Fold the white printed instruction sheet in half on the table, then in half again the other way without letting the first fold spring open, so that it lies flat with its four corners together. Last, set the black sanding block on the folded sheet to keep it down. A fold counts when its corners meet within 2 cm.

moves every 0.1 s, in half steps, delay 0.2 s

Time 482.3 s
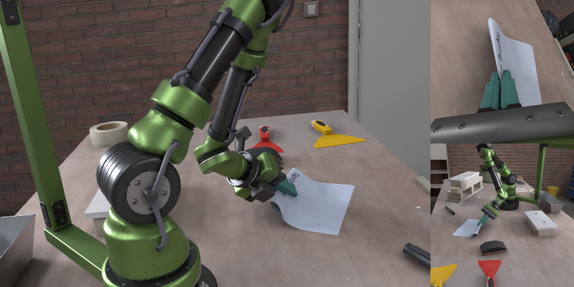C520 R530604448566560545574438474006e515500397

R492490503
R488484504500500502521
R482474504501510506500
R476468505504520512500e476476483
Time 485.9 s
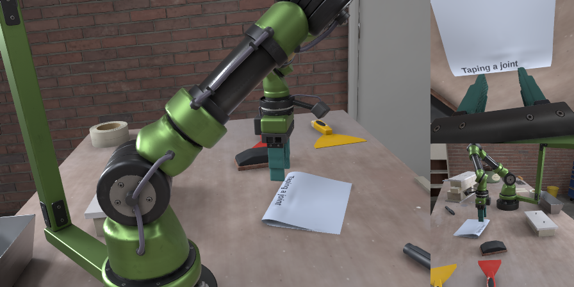C520 R524593449500600500467500405052e528505377

R498518500500502500500
R496536501500506500500
R496554499500508500500
R496562499500508500500e520530517
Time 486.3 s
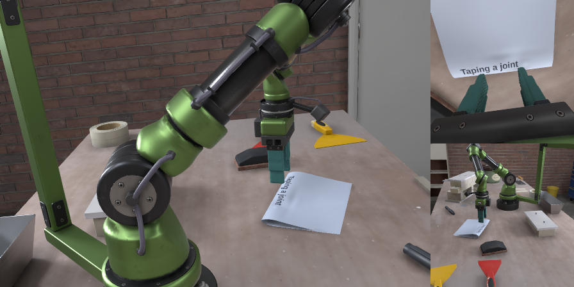C520 R524596449500600500465500406052e529506378

R496552501e518528514
R498536500e511520511
R500522500
R500512500
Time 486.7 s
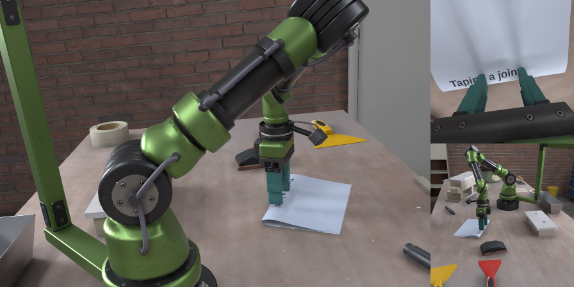C520 R523607449500600500461500408052e532511381

R500506500
hold
R500506500500500500490
hold
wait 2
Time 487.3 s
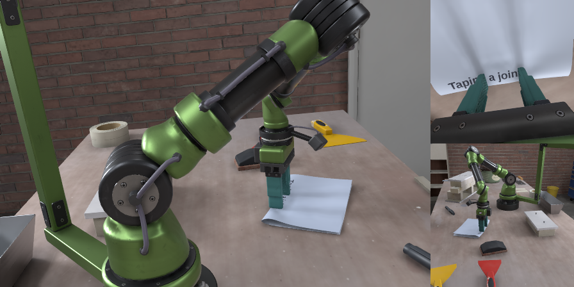C520 R523609449500600500461500408052e533512382

R500506500500500500493
hold
R500506498500500500490
hold
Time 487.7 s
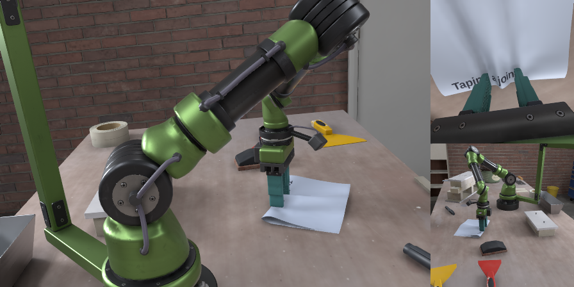C520 R524609449500600500461500408041e533512382

hold
hold
R500502500
R500492500
R502478500499500496540
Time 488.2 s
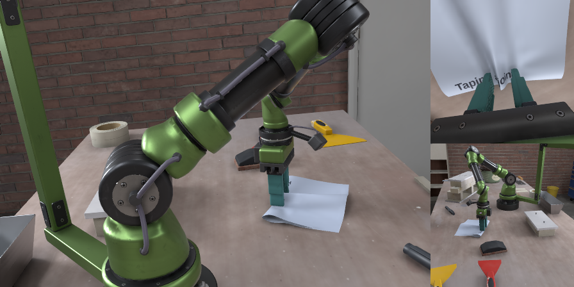C520 R523609449500600500461500408031e533512382

R504464499496500488540
R504462497491500479540
R506466497486500472540
R506474497486500468540
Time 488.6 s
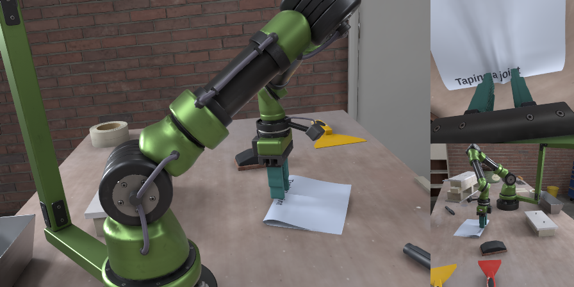C520 R524604449506600498461500408032e530509382

R506484497486500468535e465480541
R506492497486500468500
R504494497486500468500
R504492499488500467500
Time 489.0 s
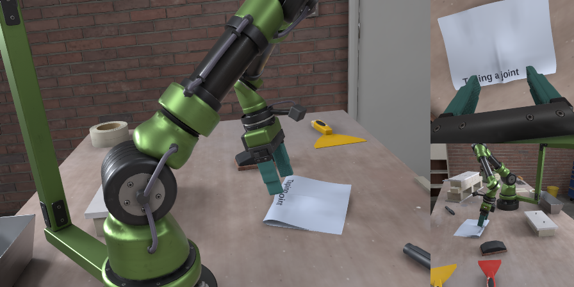C520 R525599448529595488461500408086e521502390

R504490499488500467500
R504490497486500468500
R504490497485500466500
R504490499485500466500
